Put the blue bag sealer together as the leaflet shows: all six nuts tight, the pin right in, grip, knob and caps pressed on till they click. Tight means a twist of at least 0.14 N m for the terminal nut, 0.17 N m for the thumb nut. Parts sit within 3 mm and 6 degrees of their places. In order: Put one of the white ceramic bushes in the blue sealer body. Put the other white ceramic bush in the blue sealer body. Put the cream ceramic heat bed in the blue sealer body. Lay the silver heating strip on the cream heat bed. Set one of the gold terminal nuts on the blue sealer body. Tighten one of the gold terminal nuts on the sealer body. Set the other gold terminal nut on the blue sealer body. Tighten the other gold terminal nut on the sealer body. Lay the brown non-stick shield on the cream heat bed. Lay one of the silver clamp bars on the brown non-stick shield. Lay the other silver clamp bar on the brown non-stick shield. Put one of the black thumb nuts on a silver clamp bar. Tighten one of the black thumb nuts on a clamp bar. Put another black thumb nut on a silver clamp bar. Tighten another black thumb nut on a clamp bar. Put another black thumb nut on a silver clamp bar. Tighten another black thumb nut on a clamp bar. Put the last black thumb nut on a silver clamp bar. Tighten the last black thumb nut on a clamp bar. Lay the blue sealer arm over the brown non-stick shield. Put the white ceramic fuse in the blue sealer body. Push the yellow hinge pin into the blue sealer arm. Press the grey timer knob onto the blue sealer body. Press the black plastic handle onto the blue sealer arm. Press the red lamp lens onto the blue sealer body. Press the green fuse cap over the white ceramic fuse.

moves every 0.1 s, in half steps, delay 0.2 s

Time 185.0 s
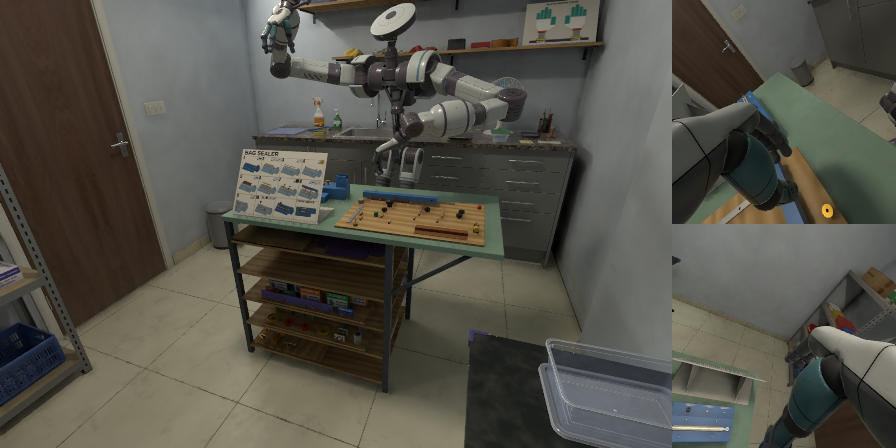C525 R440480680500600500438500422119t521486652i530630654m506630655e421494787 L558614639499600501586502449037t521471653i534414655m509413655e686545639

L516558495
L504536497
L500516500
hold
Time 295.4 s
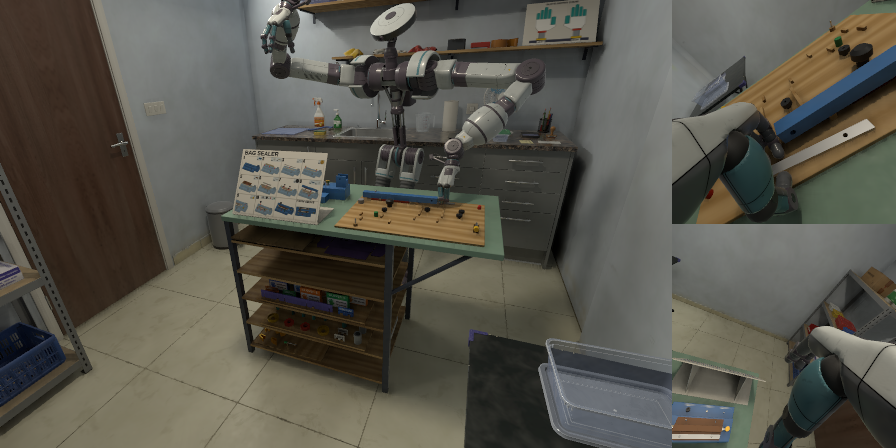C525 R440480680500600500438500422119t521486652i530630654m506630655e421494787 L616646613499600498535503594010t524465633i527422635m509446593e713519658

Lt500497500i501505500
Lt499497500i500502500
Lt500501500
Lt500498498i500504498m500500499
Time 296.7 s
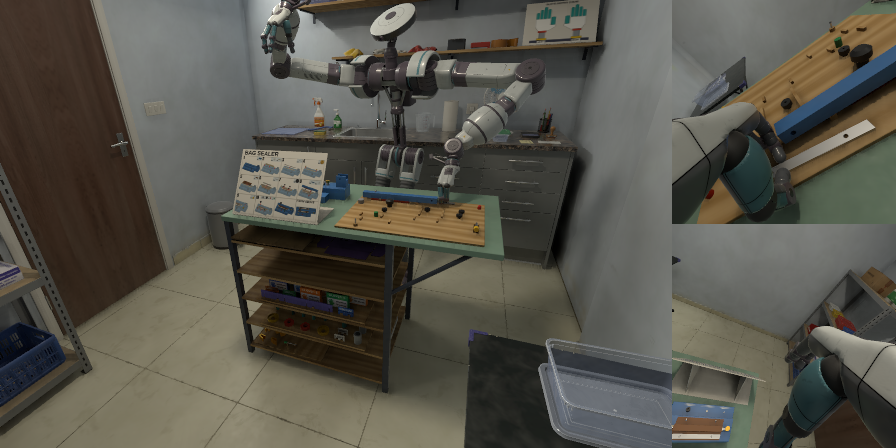C525 R440480680500600500438500422119t521486652i530630654m506630655e421494787 L616645613499600497535503594002t524460633i527429636m509446585e713519659

L529502485
L532502485t501491496i502509495m500499497
L532502485
L531500486
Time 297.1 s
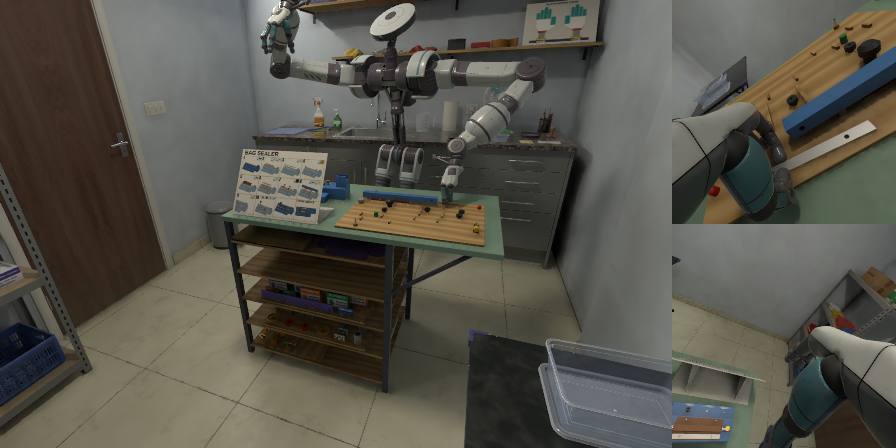C525 R440480680500600500438500422119t521486652i530630654m506630655e421494787 L620645611499600497535503594002t525460633i528430636m509445582e715518660

L529500487e513494515
L523500489e511496514
Le505500507
L504502500
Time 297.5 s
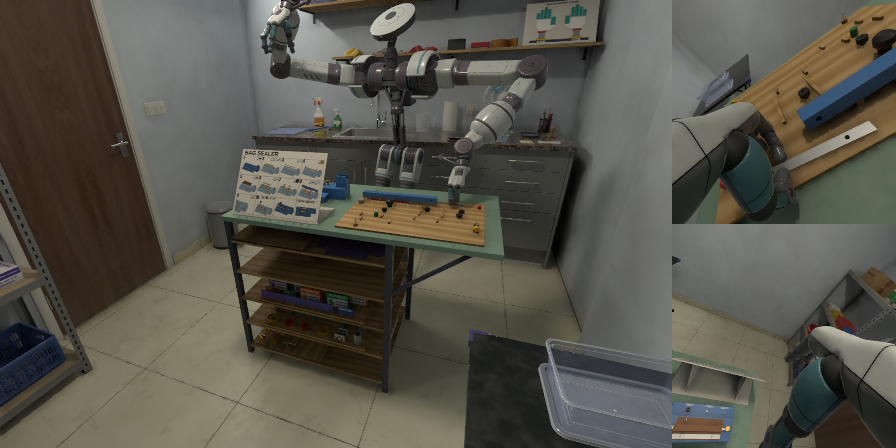C525 R440480680500600500438500422119t521486652i530630654m506630655e421494787 L626645608499600497535503594002t524460633i528430636m509444580e717516663

hold
Lt501491497i501510495m500500499
Lt501493497i501507496
Lt500498499i500503499
Lt500501500i501500500m500500501
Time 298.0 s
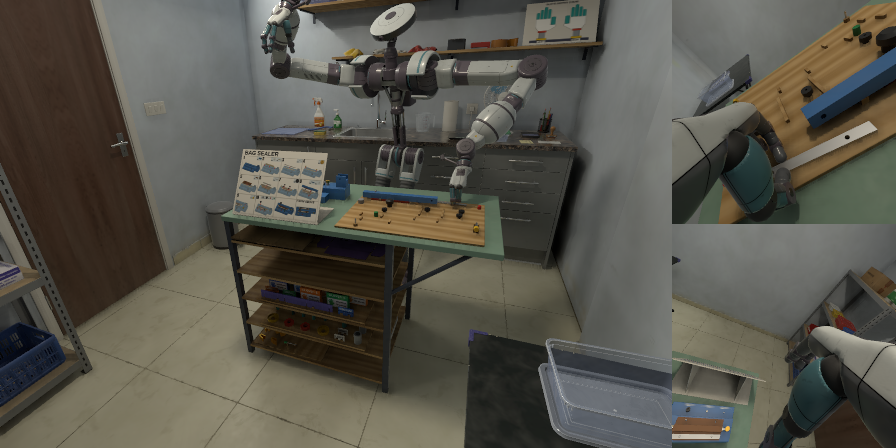C525 R440480680500600500438500422119t521486652i530630654m506630655e421494787 L627645608499600497535503594002t524460633i528430636m509444579e718516664

Li500499500
Lt500501500i500498500
Lt500502500
Lt500504500i499497500
Lt500506500i499492499m500501504
Lt500508500i498489499m500501508
Lt500510500i498488499m500501509
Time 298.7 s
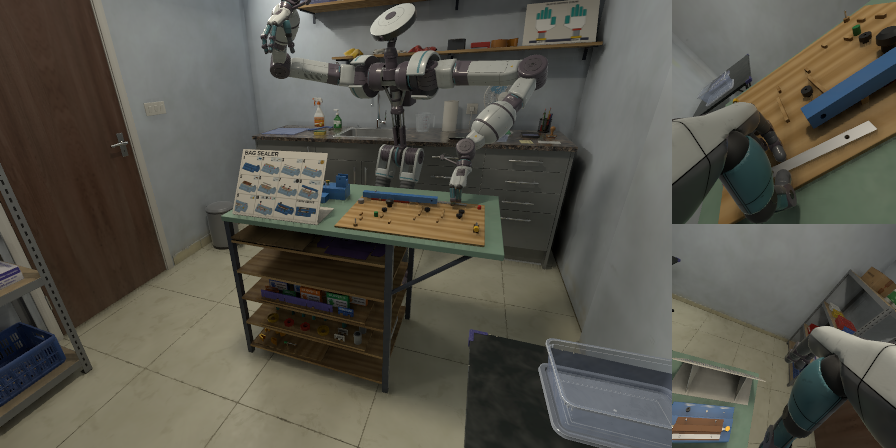C525 R440480680500600500438500422119t521486652i530630654m506630655e421494787 L627645608499600497535503594007t524463633i527426636m509444580e718516664

Li498491500m500500507
Lt500503500m500500505
L500496500t500499500
L500480500
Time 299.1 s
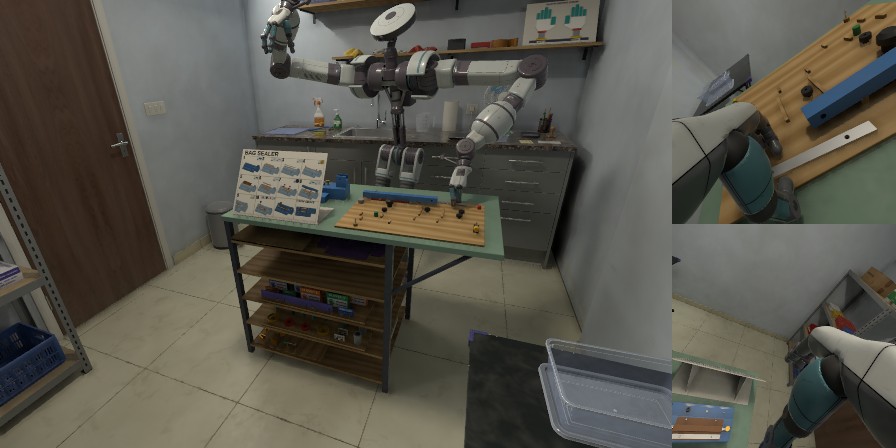C525 R440480680500600500438500422119t521486652i530630654m506630655e421494787 L627645608499600497535503594024t524474633i525413635m509446590e718516664

L495460502
L474448512
L453448524
L452462521
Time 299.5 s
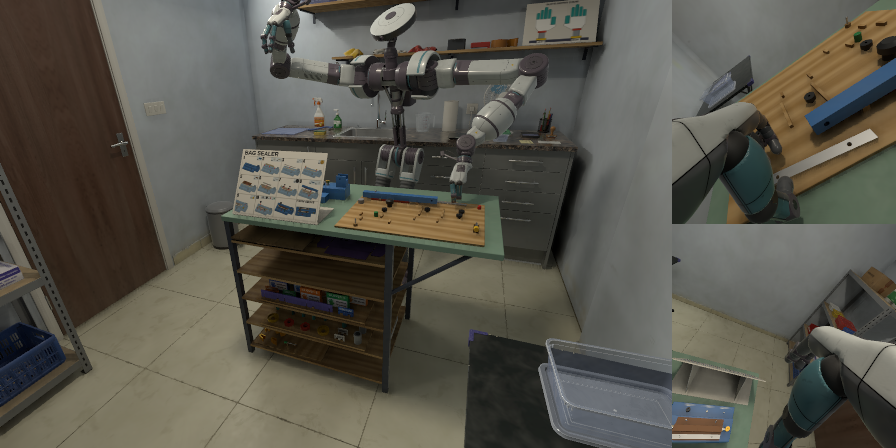C525 R440480680500600500438500422119t521486652i530630654m506630655e421494787 L627640608499600497534503594023t524472633i525412635m509446592e719514666

L462480515
L479494507
hold
hold
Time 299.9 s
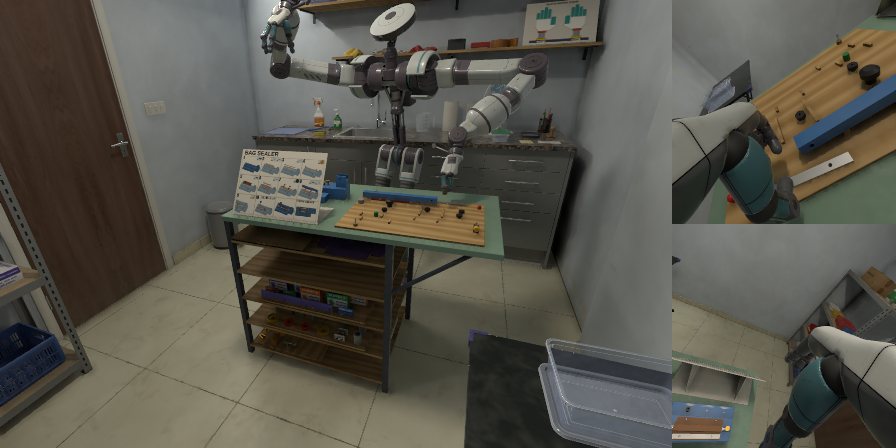C525 R440480680500600500438500422119t521486652i530630654m506630655e421494787 L617633612499600497535503594023t524472633i525412635m509446592e719514666

hold
L501514503t500499500i500502500
L501532503t500495500i501505500
L501548503500502500500i501505500
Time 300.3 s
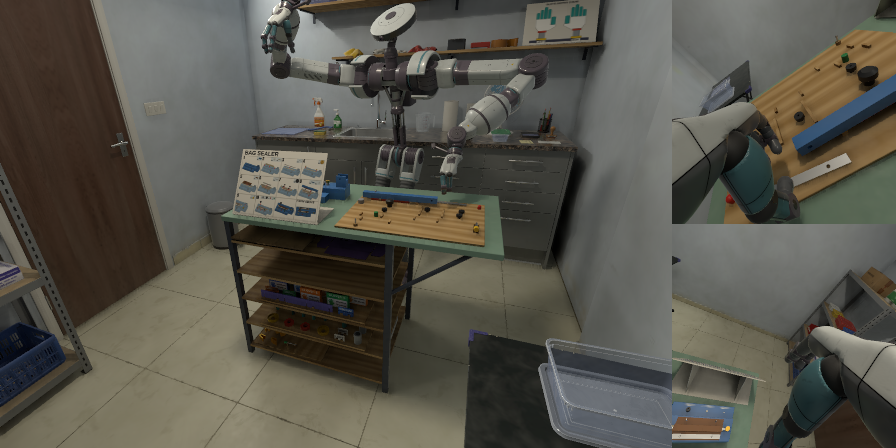C525 R440480680500600500438500422119t521486652i530630654m506630655e421494787 L617633612499600497535503594023t524472633i525412635m509446592e719514665

L503554504i501505500
L501546503t500498500i500505500
L501532503i500505500
Lt500498500i500505500
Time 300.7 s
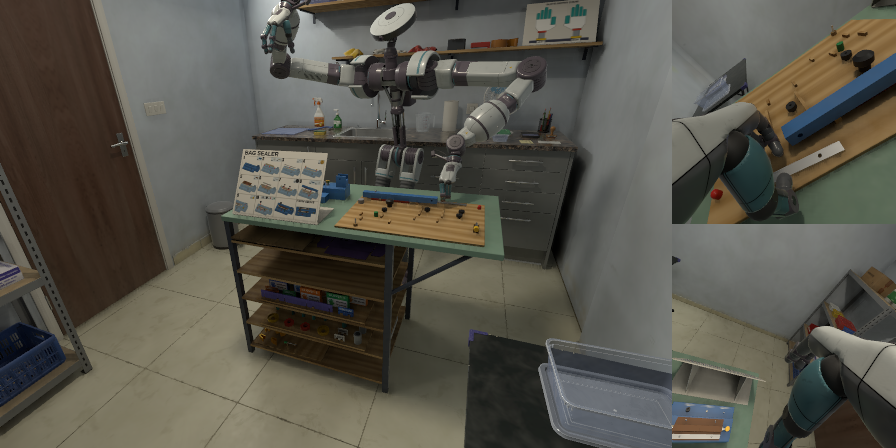C525 R440480680500600500438500422119t521486652i530630654m506630655e421494787 L617643613499600498535503593015t524467633i526418635m509446592e716517661

L500504500t500497500i501505500
Lt500496500i501505500
L500500500t500496500i501505500
Lt500496500i500505500
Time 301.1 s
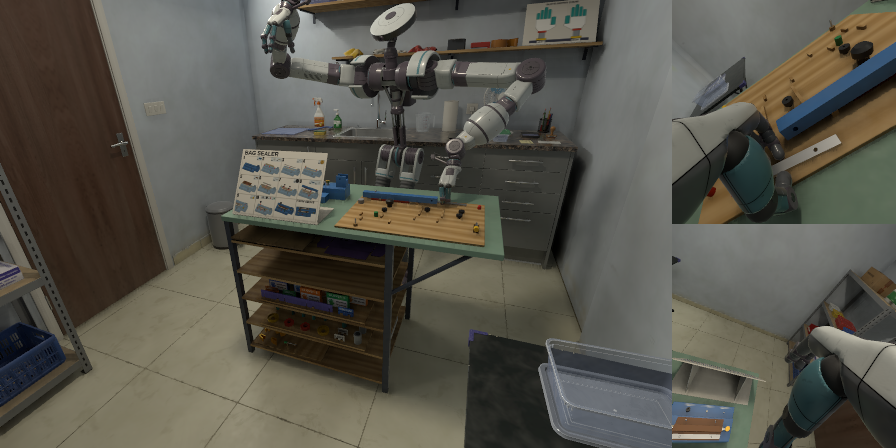C525 R440480680500600500438500422119t521486652i530630654m506630655e421494787 L618646613499600497535503594009t524464633i527424635m509446592e714519659

Lt500497500i500505500
Lt500496500i501505500
Lt500499499i500502499
Lt500498498i500503498m500500498
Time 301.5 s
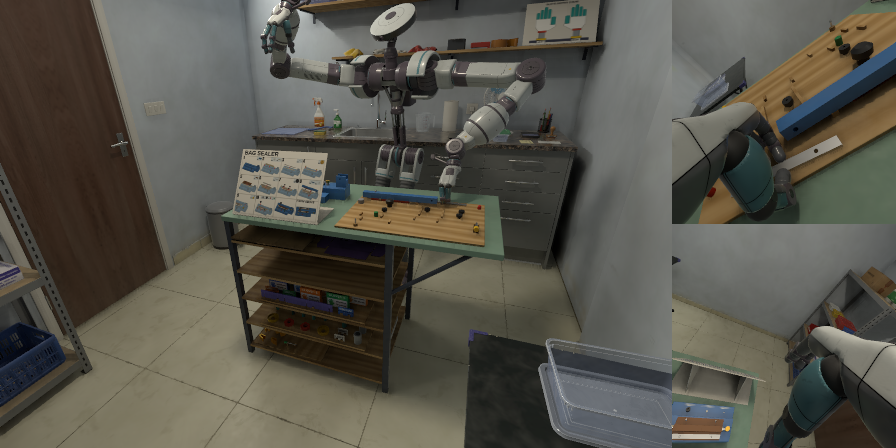C525 R440480680500600500438500422119t521486652i530630654m506630655e421494787 L617646613499600497535503593003t524461634i527429636m509446592e714519659

Lm500500496
Lt501495499i501505498
Lm500500497
Lm500500498
Lm500500498
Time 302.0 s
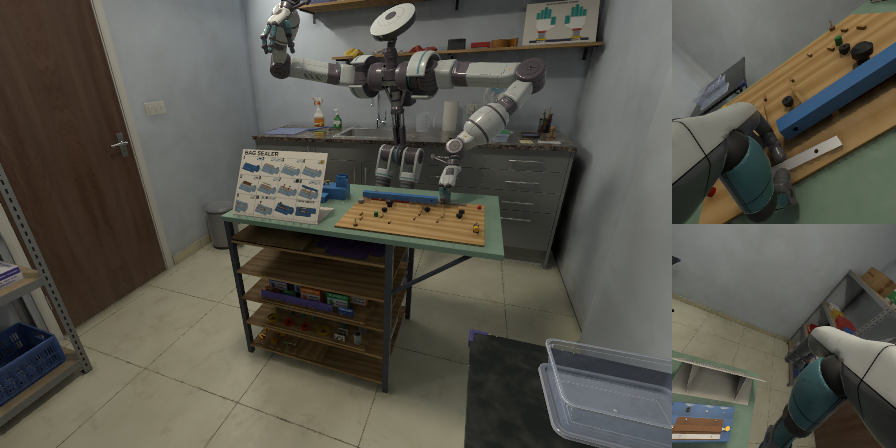C525 R440480680500600500438500422119t521486652i530630654m506630655e421494787 L618646613499600497535503593003t524460633i527429635m509446589e714519660

L500502500
L500498500t501495498i501506497m500500498
L500482500
L496460498t500493497i501507496m500500497
L484434501
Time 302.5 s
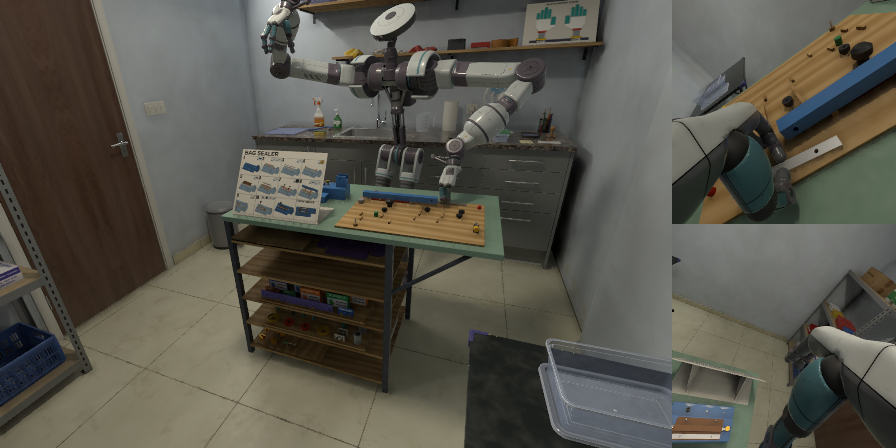C525 R440480680500600500438500422119t521486652i530630654m506630655e421494787 L618646613499600497535503593002t524460633i527429636m509446586e714519660

L467420504500498500500t501492497i502508496m500499497
L439434506
L412458508501498498500t501491496i502509495m500499497
L394478508501498498500
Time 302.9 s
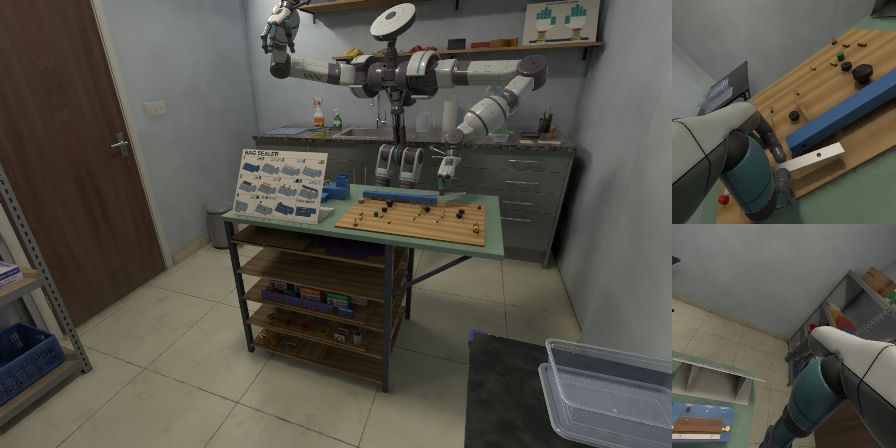C525 R440480680500600500438500422119t521486652i530630654m506630655e421494787 L614633613499600497535503594002t524460633i527430636m509445583e717515663

L390486506500498500500
L389490508500498500500e423544426
L392490512500498500500e414540426
L392488512498498499500m500500498e410538429
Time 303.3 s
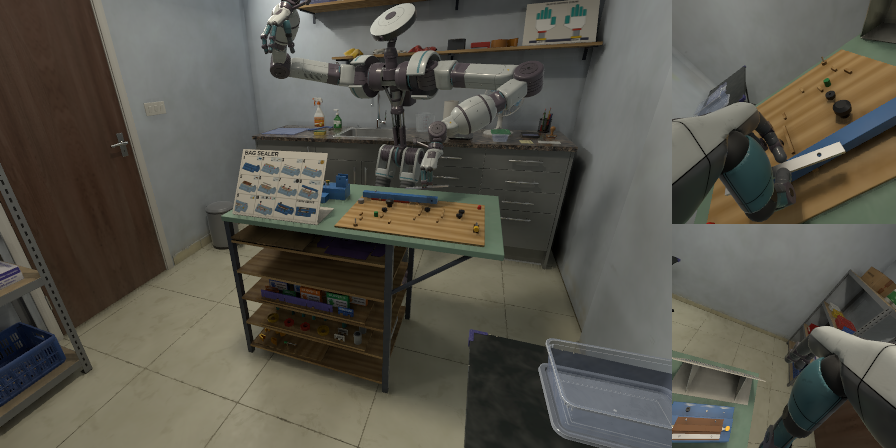C525 R440480680500600500438500422119t521486652i530630654m506630655e421494787 L594627615499600498534503594003t525460634i528430636m509444580e707522652

L393492514e406540434
L390490511500498500500e401536438
L391490513500496500500e397532443
L394490517e393532450
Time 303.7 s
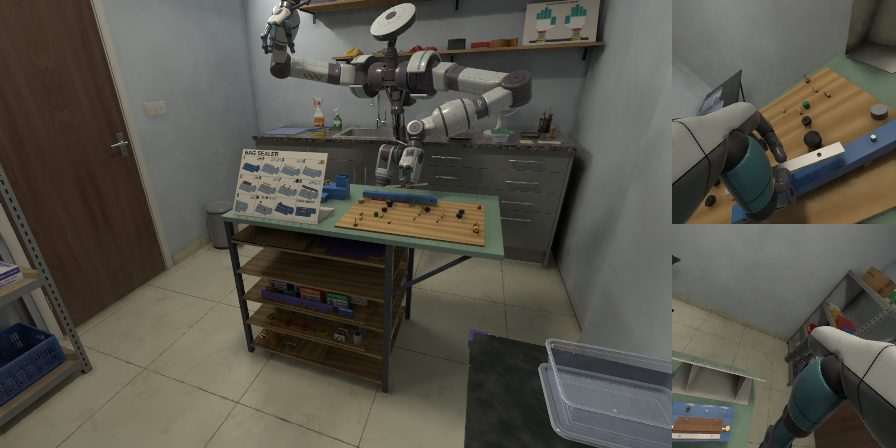C525 R440480680500600500438500422119t521486652i530630654m506630655e421494787 L571624618499600498532503595003t525460634i528430636m509444579e688531637

L394488521500498500500e391530455
L395490524500498500500e390528461
L394488526500498500500e387524467
L396488527501498498500e386522473
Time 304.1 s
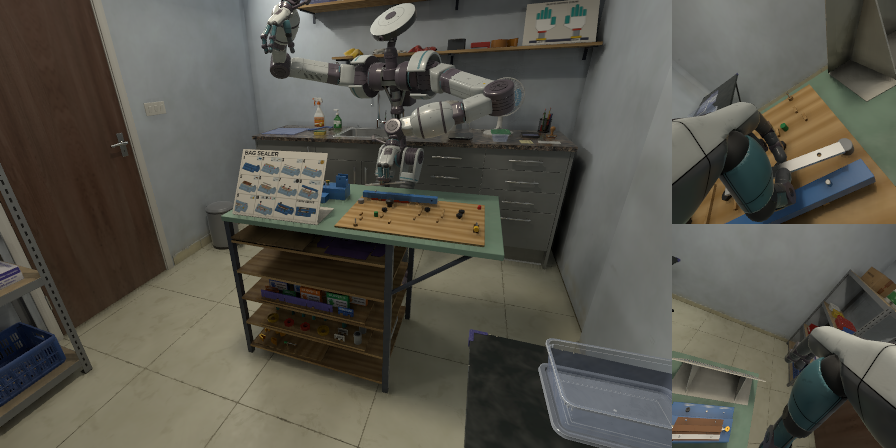C525 R440480680500600500438500422119t521486652i530630654m506630655e421494787 L548622621499600498530502595002t525460634i528430636m509444578e666538626

L396492529503498499500e385522479
L396490531502498501500e387518485
L398488535502498501500e386516491
L399488537503498499500e386516495
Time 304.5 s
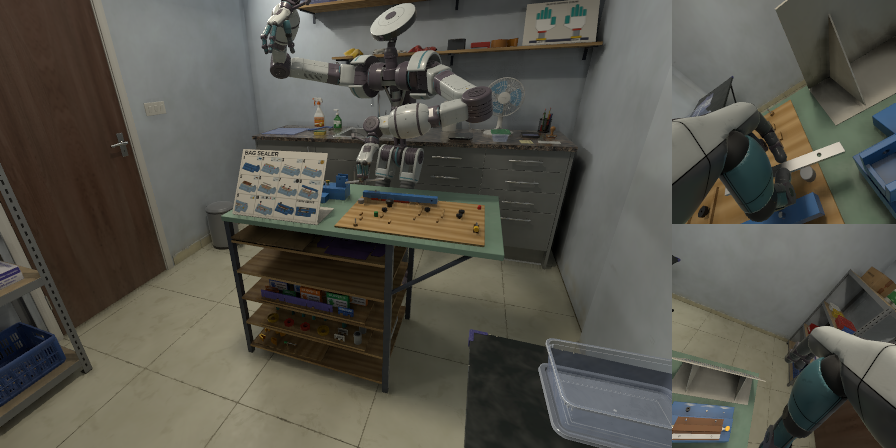C525 R440480680500600500438500422119t521486652i530630654m506630655e421494787 L526620627500600499528501596002t524460634i528430636m509444578e641543620

L400488540503498499500e386514502
L401490543503498499500e386514509
L401490543503498499500e390512515
L402490545503498499500e393510519
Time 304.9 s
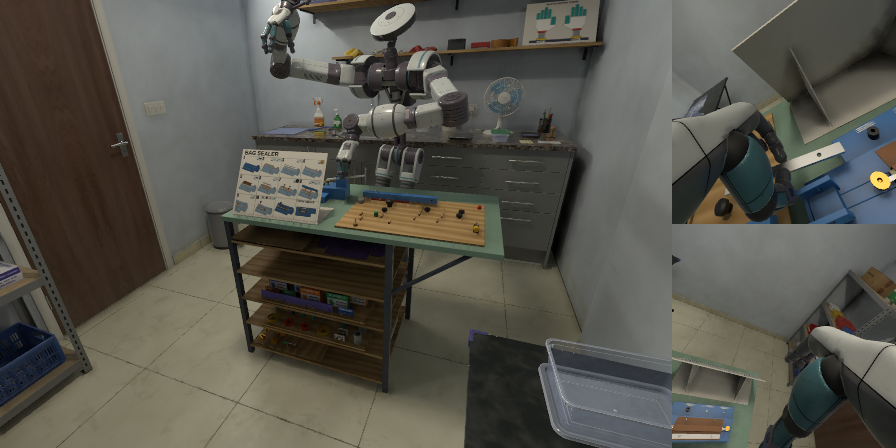C525 R440480680500600500438500422119t521486652i530630654m506630655e421494787 L504618635501600502527498596002t524460634i528430636m509444578e617546619

L402488545502496501500e393508523
L404490546502498501500e396508527
L404490546503498499500e397506532
L404494546503498499500e399506537
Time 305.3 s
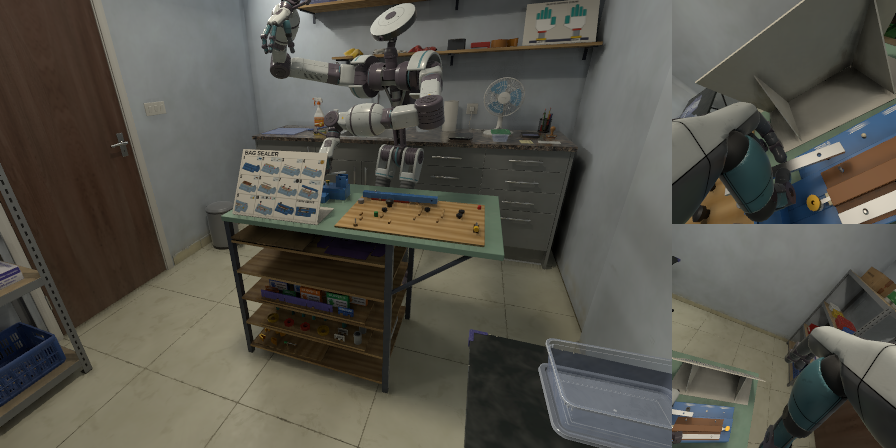C525 R440480680500600500438500422119t521486652i530630654m506630655e421494787 L483616645502600504524496597002t524460634i528430636m509444578e594548623

L405502543503498499500e405508543
L424532536e426520542
L447556525e451530536
L476560513501500503500e478530523
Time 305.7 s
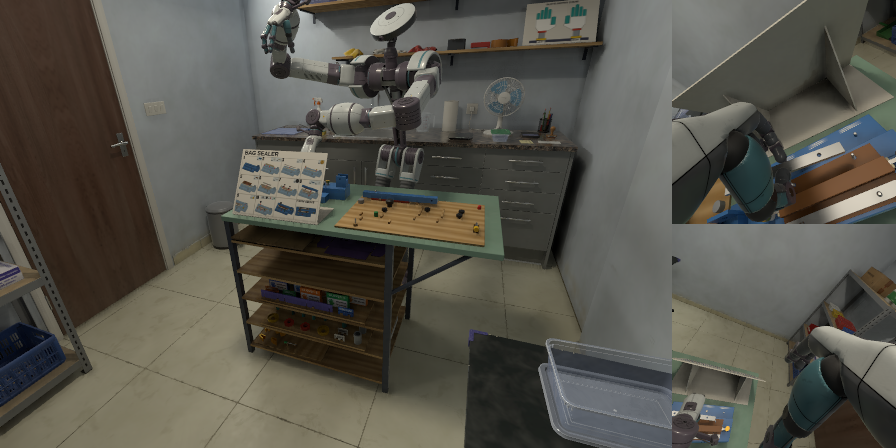C525 R440480680500600500438500422119t521486652i530630654m506630655e421494787 L462615655503600506523493597002t524460634i528430636m509444578e572550631

L492542503
L501522498
hold
hold
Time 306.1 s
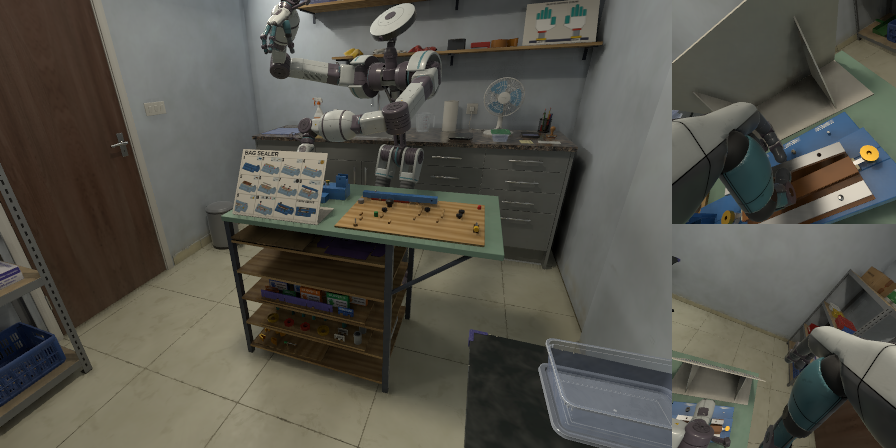C525 R440480680500600500438500422119t521486652i530630654m506630655e421494787 L455625658503600507523492597002t524460634i528430636m509444578e565555637

hold
hold
hold
L501502498501498503500
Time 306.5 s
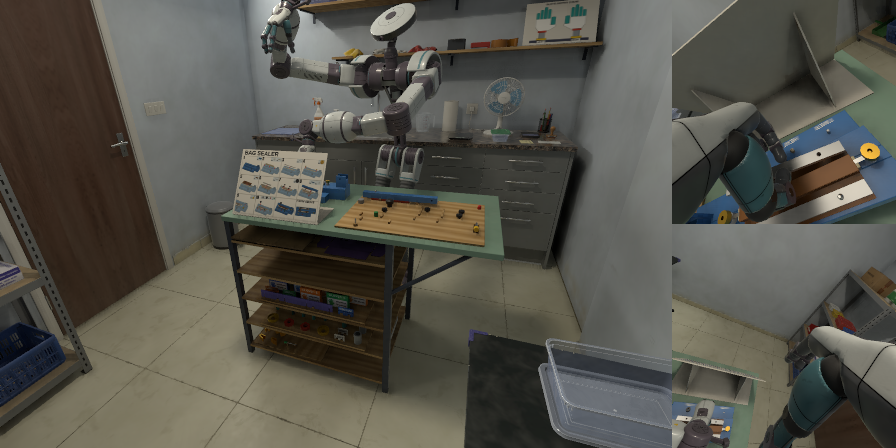C525 R440480680500600500438500422119t521486652i530630654m506630655e421494787 L455626658502600507523493597003t524460634i528430636m509444578e565556637

L501502498503498508500
L501504498504496511500
L502502496505496513500
L502502496504498511500
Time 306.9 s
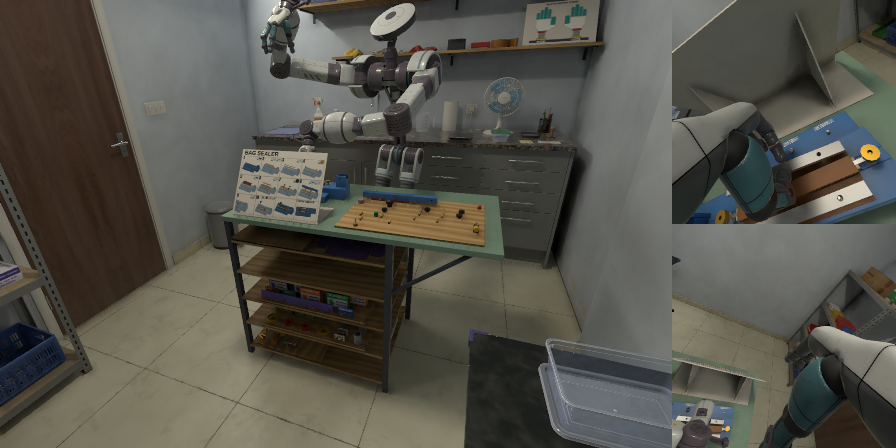C525 R440480680500600500438500422119t521486652i530630654m506630655e421494787 L455627658500600508522492597002t524460634i528430636m509444578e567556636

L501502498503498508500
hold
L500502500
hold
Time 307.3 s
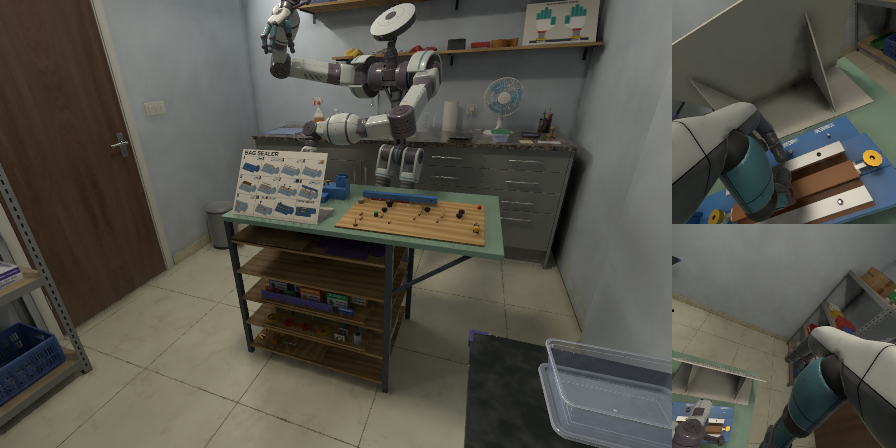C525 R440480680500600500438500422119t521486652i530630654m506630655e421494787 L455627658492599511521491597002t524460634i528430636m509444578e571559635

hold
hold
L501500498
L499502497499500502500t502491496
L499504497
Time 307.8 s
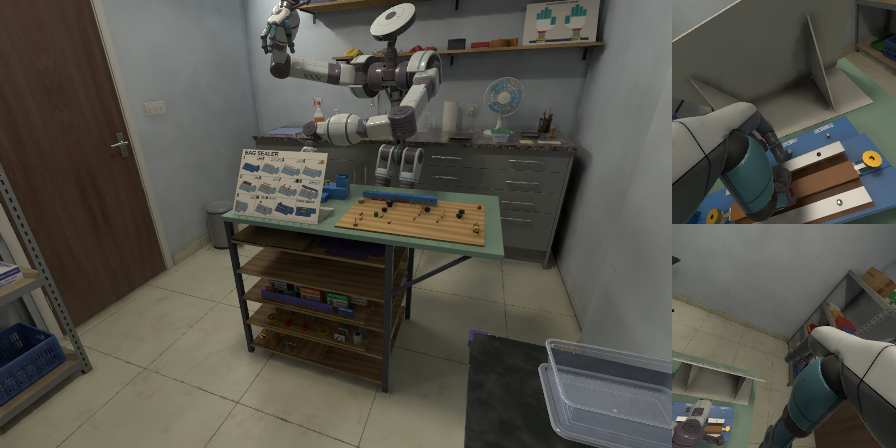C525 R440480680500600500438500422119t521486652i530630654m506630655e421494787 L455628658491599511520491597002t524460634i528430636m509444578e571559635

L500508500
L500508500
L500510500
L500500500
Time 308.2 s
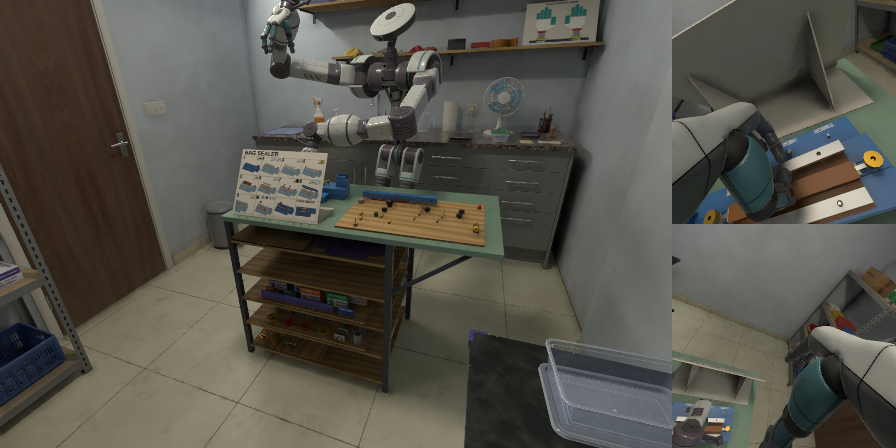C525 R440480680500600500438500422119t521486652i530630654m506630655e421494787 L454629657490599510521492598003t525460634i528430636m509444578e572560635

hold
hold
hold
hold
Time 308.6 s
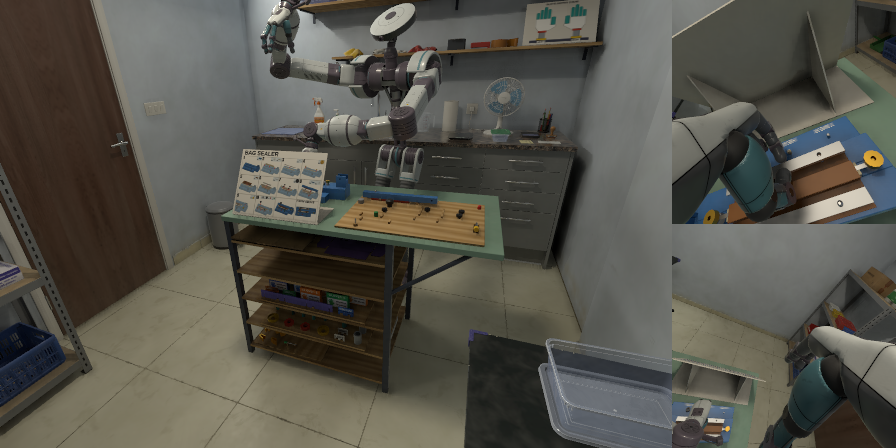C525 R440480680500600500438500422119t521486652i530630654m506630655e421494787 L454629657490599510521492597003t525460634i528430636m509444578e572560635

hold
hold
L500500500
L500502500501502498500
L500504500
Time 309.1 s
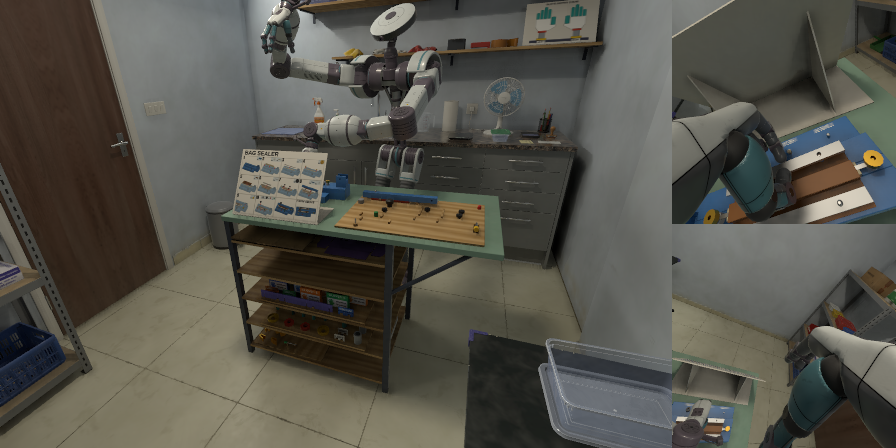C525 R440480680500600500438500422119t521486652i530630654m506630655e421494787 L454629657490599510521492598003t525460634i528430636m509444578e572560635

L500508500
L500510500
L500508500
hold
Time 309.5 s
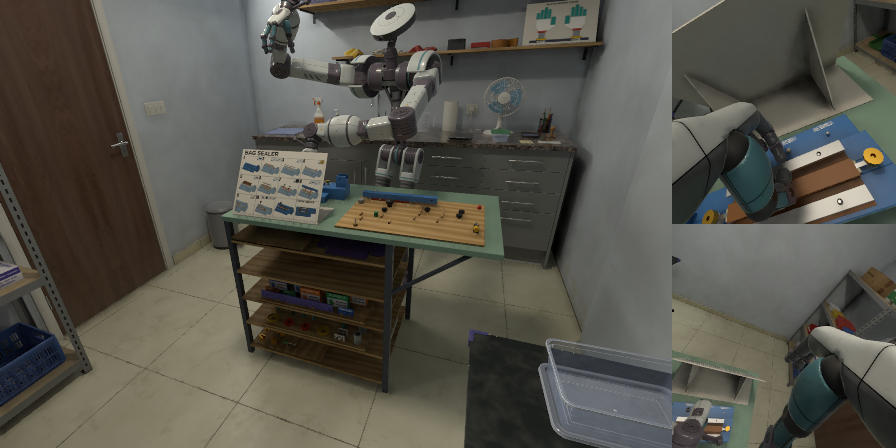C525 R440480680500600500438500422119t521486652i530630654m506630655e421494787 L455630657491599511521491597003t525460634i528430636m509444578e572560636

hold
Lt501495498i501505497
Lt500499500i500501500
Lt500501500i500499500
hold
Lt500502500i500498500
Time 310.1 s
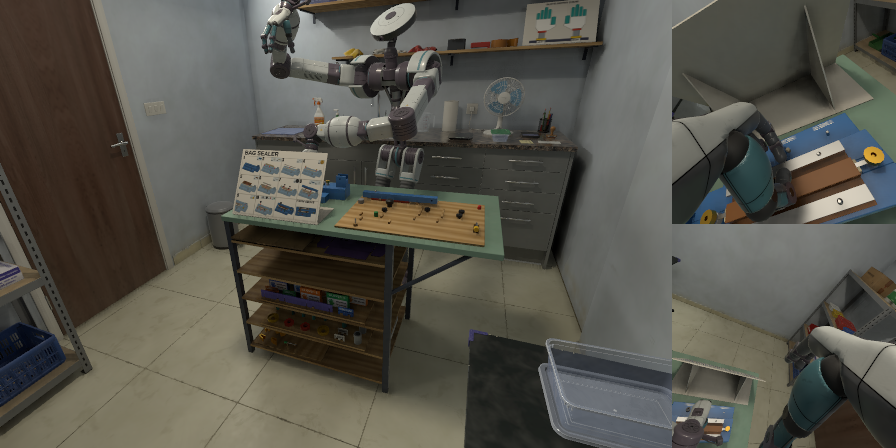C525 R440480680500600500438500422119t521486652i530630654m506630655e421494787 L455630657491599511521491597003t525460634i528430636m509444578e572561636

Lt500503500
Lt500507501i499495500
Lt500510501i499490500m500501506
Lt499512502i498490499m500502509
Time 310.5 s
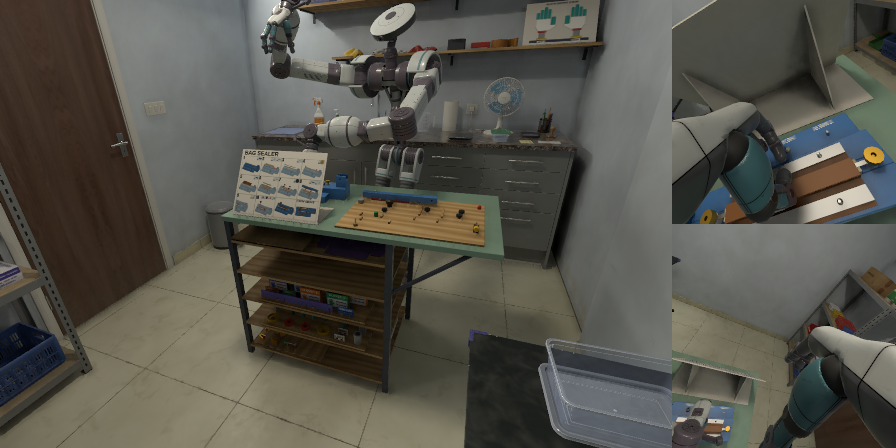C525 R440480680500600500438500422119t521486652i530630654m506630655e421494787 L455630657491599511521491597005t525461633i528428636m509444578e572561636

Lt499511501m500501510
Lt499510501m500500508
Lt499510501
Lt499509501m499500503
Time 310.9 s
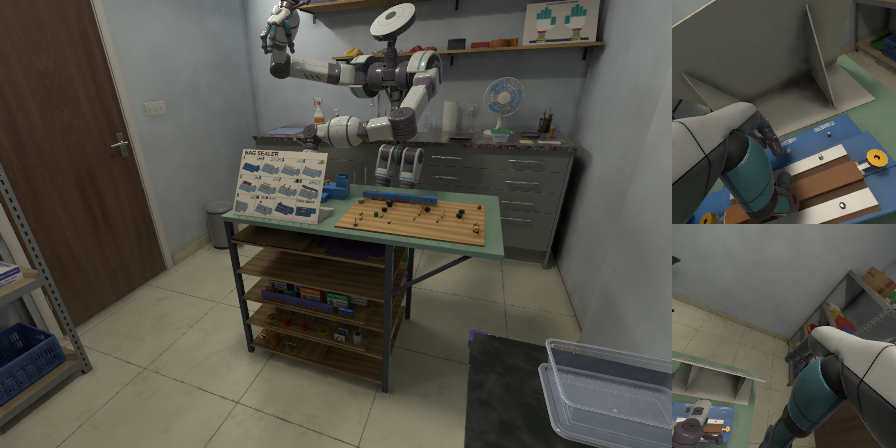C525 R440480680500600500438500422119t521486652i530630654m506630655e421494787 L454631656491599511521491597015t525467632i526417635m509446588e572561636

Lt498509501
Lm500500501
hold
hold
Lt498509502
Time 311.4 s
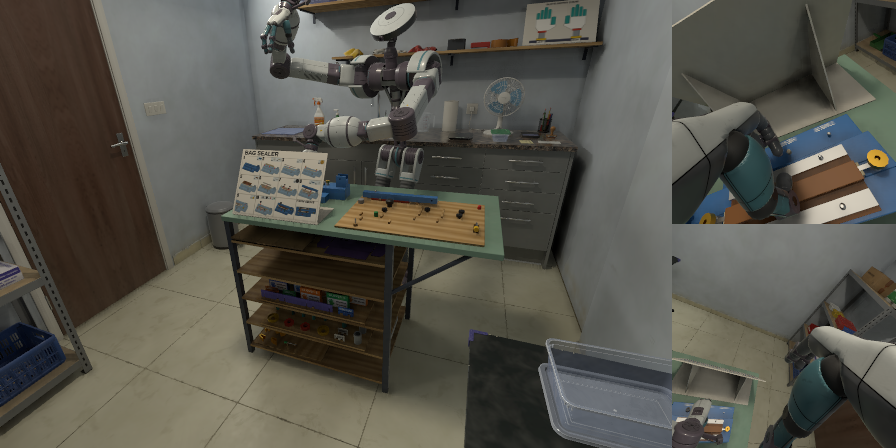C525 R440480680500600500438500422119t521486652i530630654m506630655e421494787 L454631656491599511521491597016t525468631i526417635m509446593e572561636

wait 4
Lt498509501
hold
Lt498510501
hold
Lt498510501
Lt499511501
Lt500511501
Lt499511501
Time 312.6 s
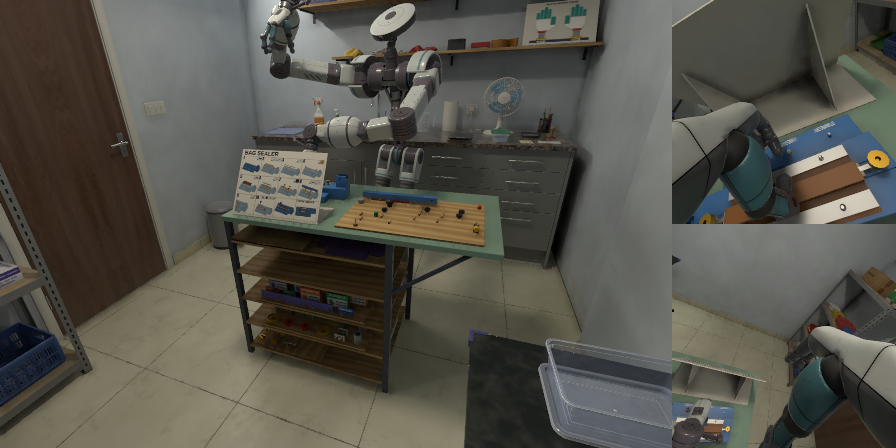C525 R440480680500600500438500422119t521486652i530630654m506630655e421494787 L454631656491599511521491597017t524469630i526417635m509446593e572561636

Lt499511502
hold
Lt500511502
Lt501511501
Lt502511501
Lt503511501
Lt504511501
hold
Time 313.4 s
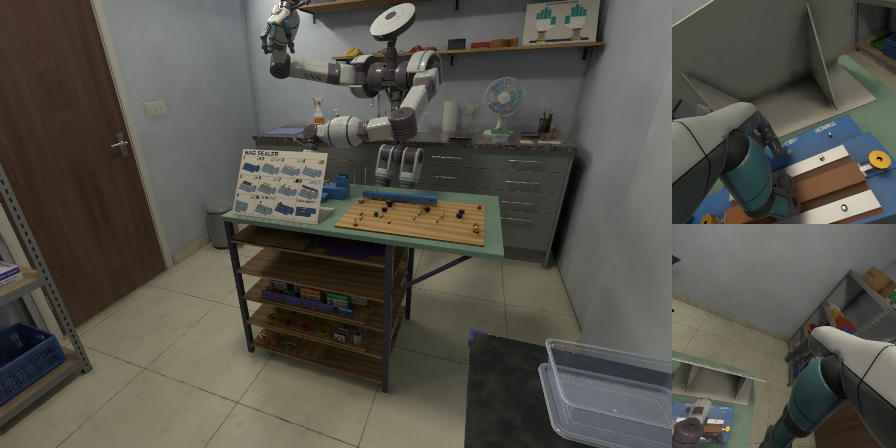C525 R440480680500600500438500422119t521486652i530630654m506630655e421494787 L455631656491599511521491597018t525470631i526417635m509446593e572561636

hold
Lt499500502
Lt496492502
Lt497489501
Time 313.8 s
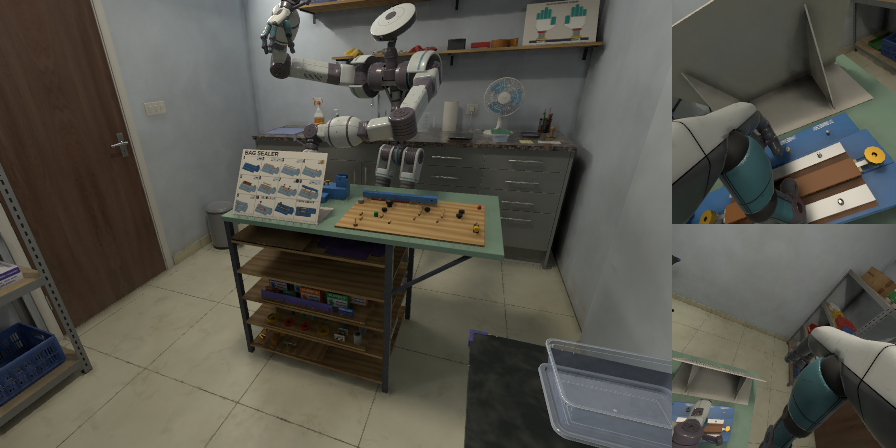C525 R440480680500600500438500422119t521486652i530630654m506630655e421494787 L455631658491599511522491597027t529479632i526417635m509446593e572561636

Lt498492500
Lt498493499
Lt498494498
Lt498496499
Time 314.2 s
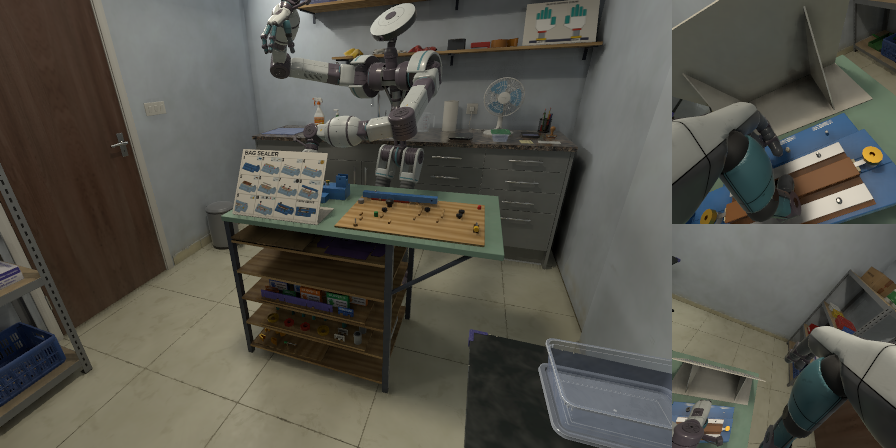C525 R440480680500600500438500422119t521486652i530630654m506630655e421494787 L455630658491599511521491597017t526469633i526417635m509446593e572561636

Lt499499500
Lt500502501
L500492500
L500476500t501502501
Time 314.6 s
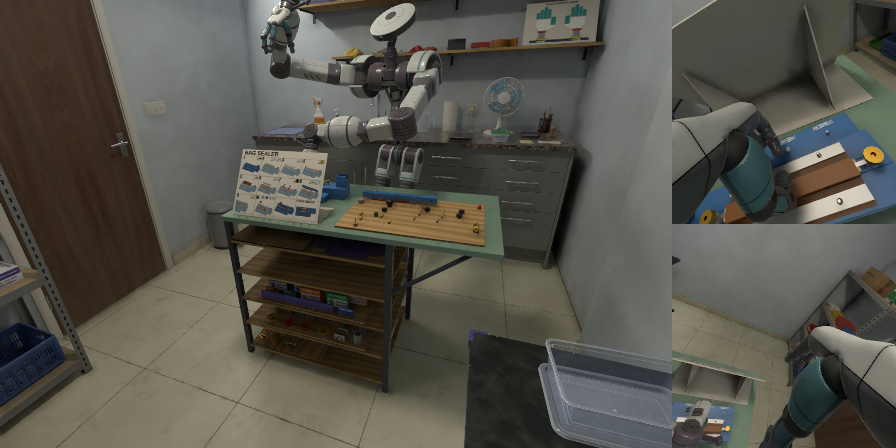C525 R440480680500600500438500422119t521486652i530630654m506630655e421494787 L455630657491599511521491597012t523464632i526417635m509446593e572561636

L504452497
L512428493e512462479
L535424484e531458468
L566444466e566468461
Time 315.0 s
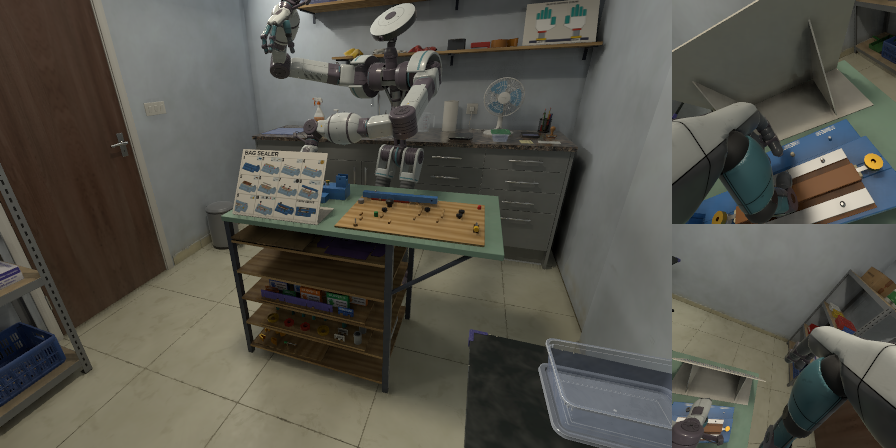C525 R440480680500600500438500422119t521486652i530630654m506630655e421494787 L455623657491599511521491597014t524466633i526417635m509446593e572559635

L587474454e589484459
L588490452e591488464
L575500461e577492475
L551502474e554494484
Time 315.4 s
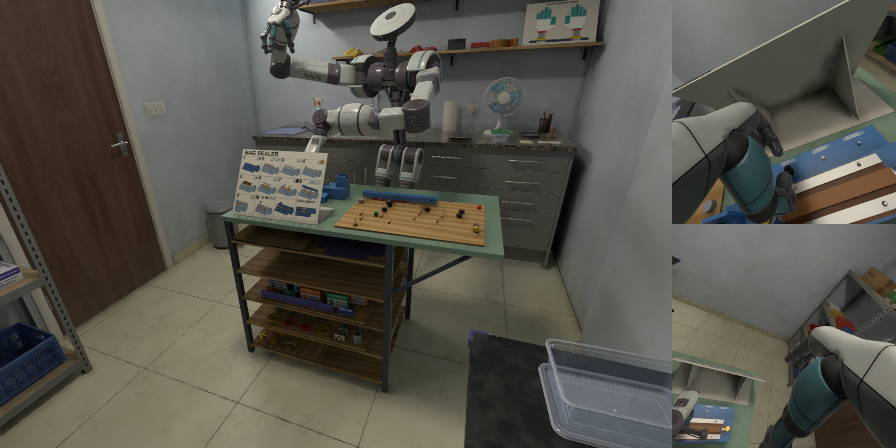C525 R440480680500600500438500422119t521486652i530630654m506630655e421494787 L469613650491599510522492597014t524466633i526417635m509446593e584552627

L527500486
hold
L501500498
hold
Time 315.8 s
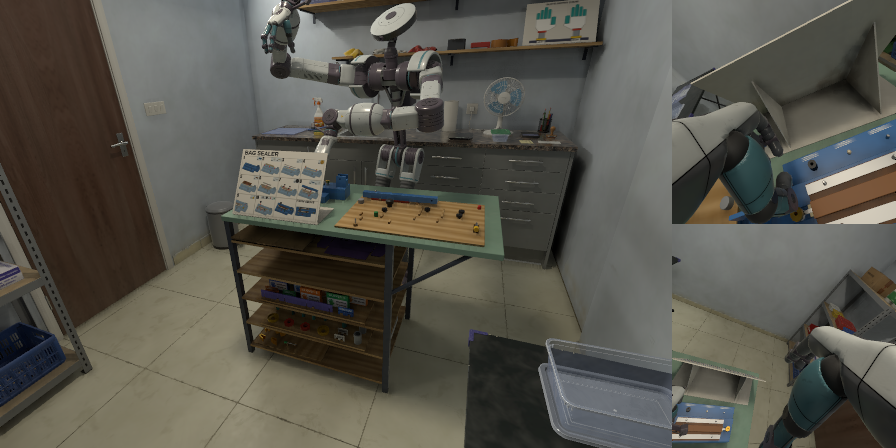C525 R440480680500600500438500422119t521486652i530630654m506630655e421494787 L479613645491599511522491597014t524466633i526417635m509446593e597551623

hold
Lt500501501i500499502
Lt501507509i498491511
Lt500520518i496474519
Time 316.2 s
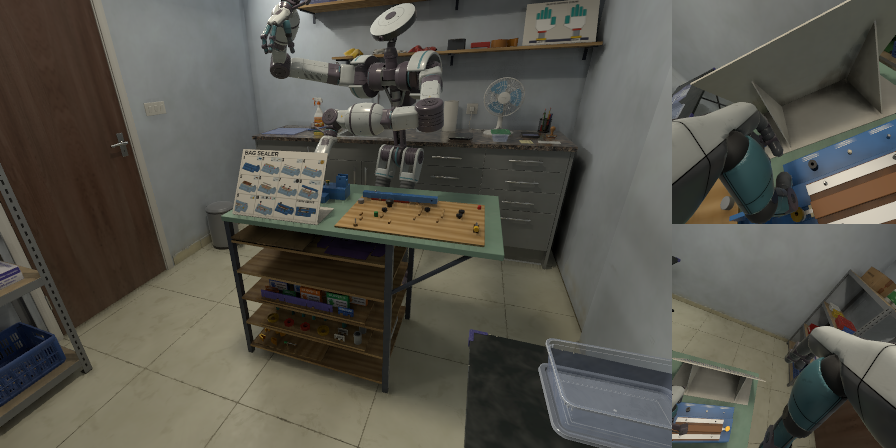C525 R440480680500600500438500422119t521486652i530630654m506630655e421494787 L479613644491599511521491597014t524466633i526417635m509446593e597551623

Lt501533518i497464515
Lt499535510i499471506
Lt498526501i500482498
Lt497513498i500492498
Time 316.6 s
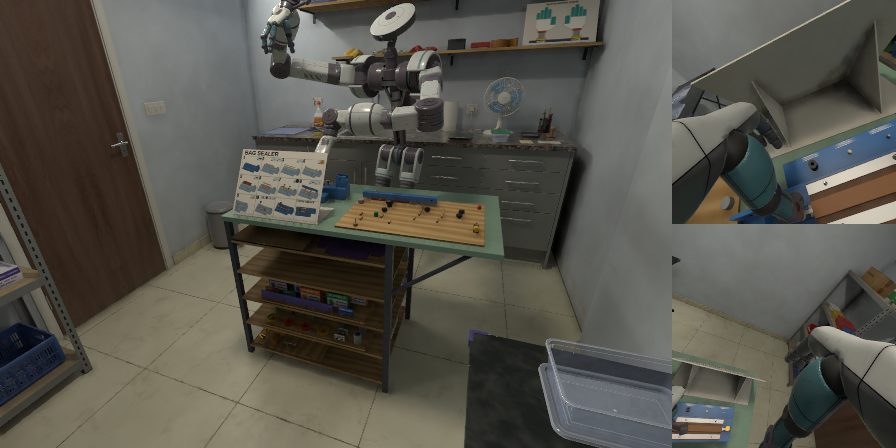C525 R440480680500600500438500422119t521486652i530630654m506630655e421494787 L479613645491599511521491597059t525494653i522383655m509446593e597551623

Lt498506498
hold
hold
L506484496t499492501i500503501
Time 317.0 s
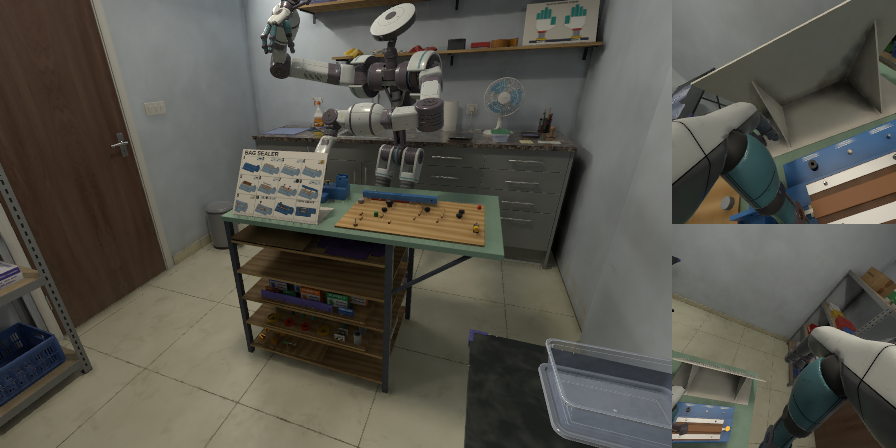C525 R440480680500600500438500422119t521486652i530630654m506630655e421494787 L479613645491599511521491597084t522513652i522370653m509446593e597551623

L518468491500504500500t500488502i500506502
L548476475500512500500t500487501i500509501
L581496457498520499500t500489500i500510501e605478480
L602510446497524501500t500489500i500510500e633476483
